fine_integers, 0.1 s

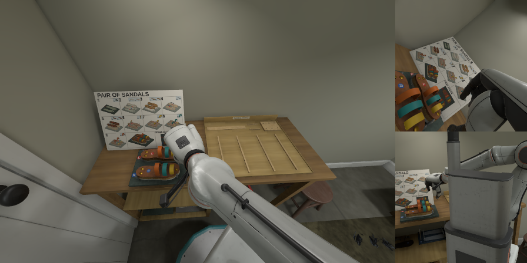R 190 489 947, 34 37 -86, 16 88 44, 45, tips 21 21 176, 21 112 178, 8 62 105, -14 57 94, -30 55 84. Base. Head 43 46. Camera -2 212 1386, 51 47 -72, 68 -73 0
18966,48888,94716,3392,27482,6055,4504,2132,2077,17617,2128,11233,17794,847,6188,10526,-1391,5681,9414,-3013,5542,8441,0,0,0,7496,8038

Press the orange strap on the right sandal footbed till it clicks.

done
